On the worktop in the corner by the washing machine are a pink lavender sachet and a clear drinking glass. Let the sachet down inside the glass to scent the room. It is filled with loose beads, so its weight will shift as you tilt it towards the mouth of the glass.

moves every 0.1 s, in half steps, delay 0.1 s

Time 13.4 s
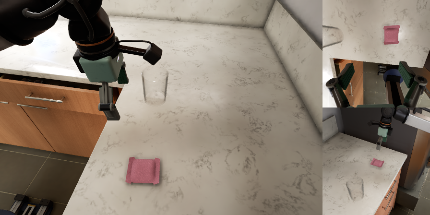C546 R476574329510599509496509401096e448525318

hold
R500510496500500496500
R500528489497500490500
R498554478496500482500
R498580470493500472500
R497600461492500465500
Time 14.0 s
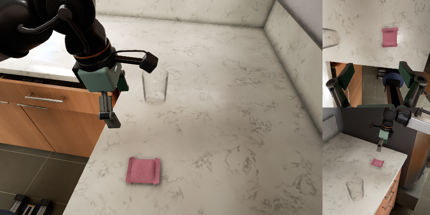C546 R476582326520598507497508400096e442534316

R497610456491500460500
R495610456492498459500
R496602458491498460500
R495582466493500467500
R498560476494500476500
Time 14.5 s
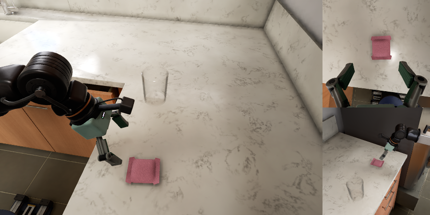C546 R475605316547588501499502400096e424560311

R499536485497500486500
hold
hold
R500500500
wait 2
R504510500
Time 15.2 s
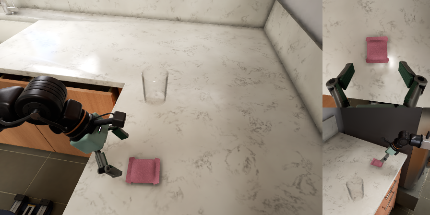C546 R475610315553585499499500400096e421565310

R511524500
R520546497500502500500
R527566495
R529572496
R524564498
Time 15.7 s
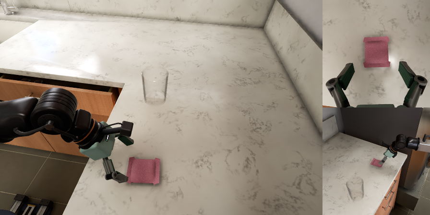C546 R480621314553585499498500400096e425574309

R517550500499500497500
R511538500
R506526500
hold
hold
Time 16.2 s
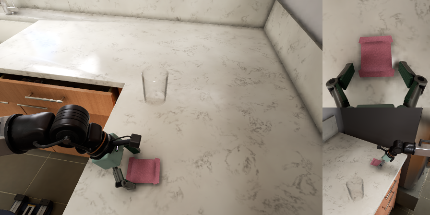C546 R482629314554584499498500400096e427582310

R500500500500500500484
hold
hold
hold
R500500500500500500479
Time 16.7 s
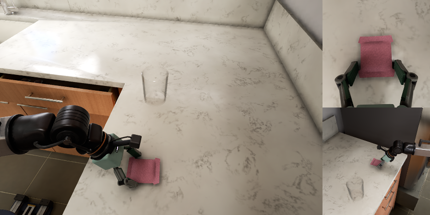C546 R482629314554584499498500400080e427582310

hold
hold
R501504498
R501504498499500502490
R501504498499500502490
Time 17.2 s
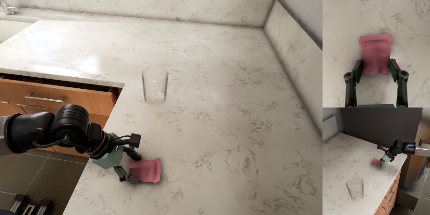C546 R482628314554584499498500400052e427581310

R503504499499500502490
R503502499500500500490
R503502499500500500490
R503502499500500500490
R502502501500500500490
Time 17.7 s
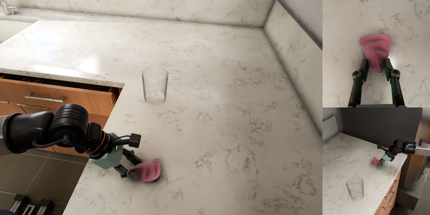C546 R482628314553585499498500400033e428580309

R501502503500500500490
R499504502500500500490
R501504503500500500490
R500504500500500500490
hold
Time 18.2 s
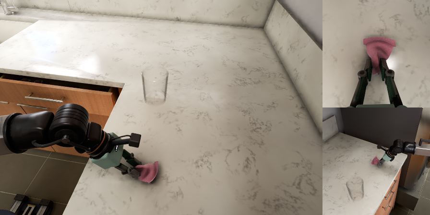C546 R482627314554584498498499400017e427580310

hold
R501504503
hold
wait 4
R501500503501500503500
R500486504
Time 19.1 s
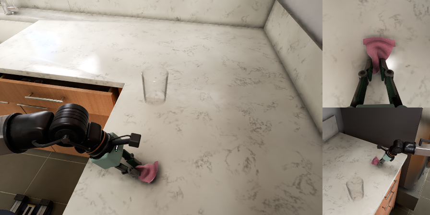C546 R482627314554584498498500400016e428580310

R500466506500500504500
R500438511500500506500
R501414515501500509500
R501398526500500511500
R501392537500500511500
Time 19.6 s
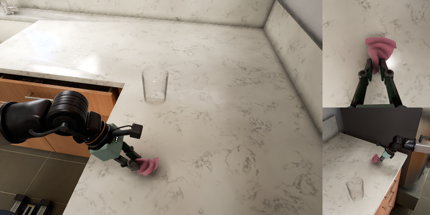C546 R482616316549587499497500400016e430567312

R501398556500500511500
R503410573501500509500
R502426592501500509500
R502440603501500509500
R502450610501500509500
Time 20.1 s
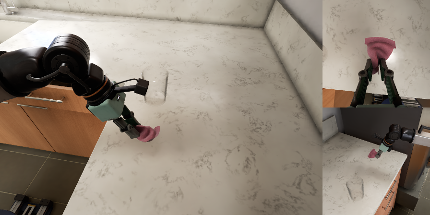C546 R483595331543590499497500400016e436547327

R501454611500500506500
R503458614501500509500
R502462616500500511500
R501470618501500515500
R501478618500500517500
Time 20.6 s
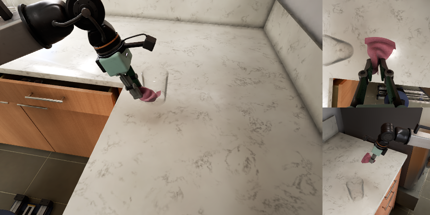C546 R483585357536593500498500400016e441537350

R500486620501500522500
R500494620500500523500
R501500611500500523500
R500500598501500522500
R500500575502500518500
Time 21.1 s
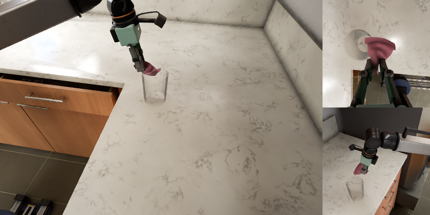C546 R484583383520598500498500400015e452533374

R498500551501500513492
R499502525
hold
R501500503500500500494
R500500500
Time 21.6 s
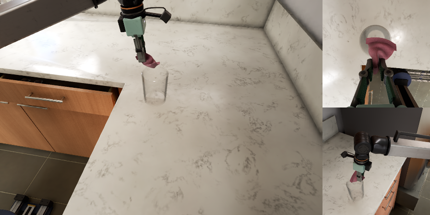C546 R484583392513599500498501400014e455533380

hold
R500500500500500500504
hold
hold
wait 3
R508506503500500506500
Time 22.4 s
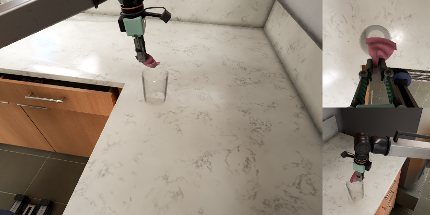C546 R484583392513599500498501400014e455533380

R518512504500500513500
R523522506498498516500
R521528506498498516500
R515532506500500513500
R509534503501500509500
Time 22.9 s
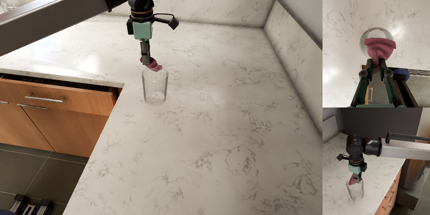C546 R488588393503600500498500400014e465536382

R508538503
R507538505
R507538505499500502500
R508538503
R506540500
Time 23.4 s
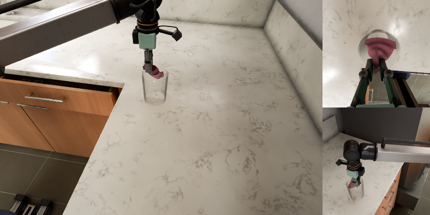C546 R489596394500600500498500400014e468544383

R505542498
R502544494
R500546494
R503548492
R502550494
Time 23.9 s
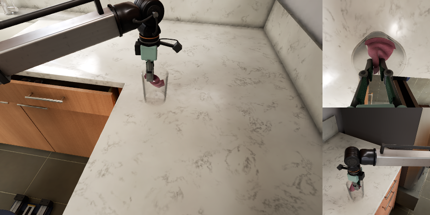C546 R490606393500600500498500400014e468553382

R502550494
R501546498
R501542498
R500538500
R500524500
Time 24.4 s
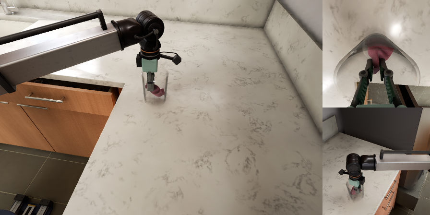C546 R490617392500600500498500400014e468563381

R500510500
hold
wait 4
R504500500500500500510
R509500499500500500507
R513500499
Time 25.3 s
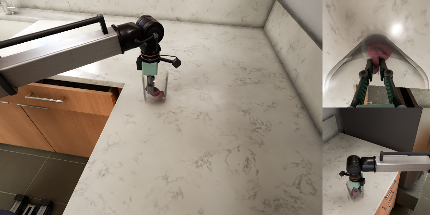C546 R491618392500600500498500400014e469564381

R513500499500500500515
R513500499
R513498499500500500515
R509486499
R504470500
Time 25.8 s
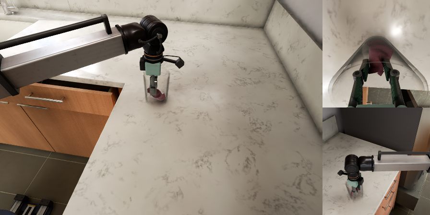C546 R494618392500600500498500400037e472563381

R502454501
R502444501
R503440499500502500500
R503438499
R503428499501502496500
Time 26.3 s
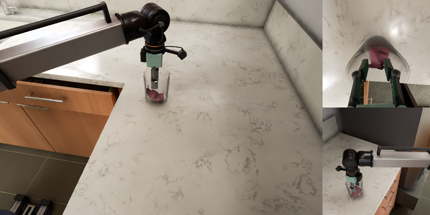C546 R494607392500600500498500400037e472552381

R498418499501500492500
R487414500499500485500
R472414500499500478540
R452432502498500470540
R435450502499500463540
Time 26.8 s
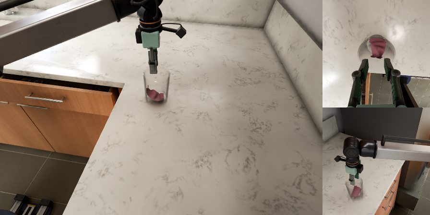C546 R492589392510599500497500400044e462536380

R432468500499500463540
R436474500500500466520
R452482502501500475500
R468488501501500481500
R484494503
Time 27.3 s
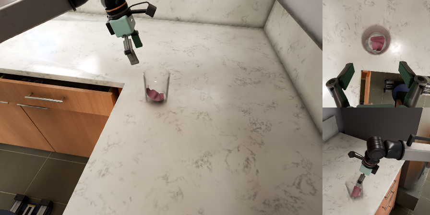C546 R478582392535594500497500400096e437535380

hold
hold
hold
hold
hold
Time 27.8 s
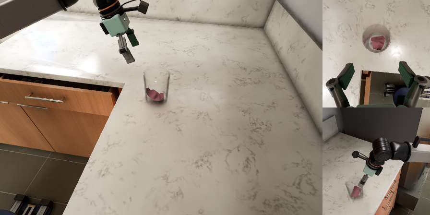C546 R477581392538593500497501400096e435535380

hold
hold
hold
hold
hold
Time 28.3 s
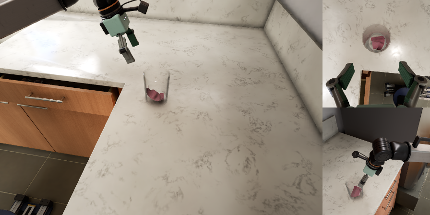C546 R477581392538593500497501400096e435535380

done
